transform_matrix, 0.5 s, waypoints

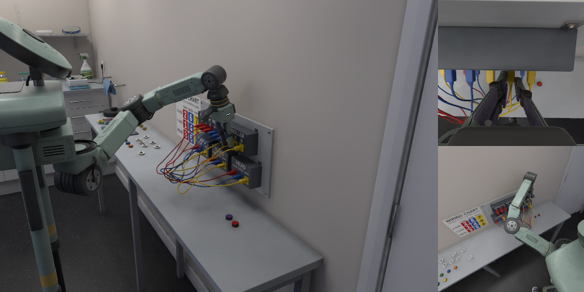R 748 -24 256, 26 3 -97, 10 -99 0, 14. Base. Camera 211 -1123 678, 39 86 -34, 91 -41 1
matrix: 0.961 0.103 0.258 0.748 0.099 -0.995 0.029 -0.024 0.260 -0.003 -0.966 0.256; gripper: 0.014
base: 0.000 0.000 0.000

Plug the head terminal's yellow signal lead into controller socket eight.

matrix: 0.956 0.104 0.274 0.747 0.100 -0.995 0.028 -0.024 0.275 0.001 -0.961 0.256; gripper: 0.028
base: -0.001 0.000 0.000
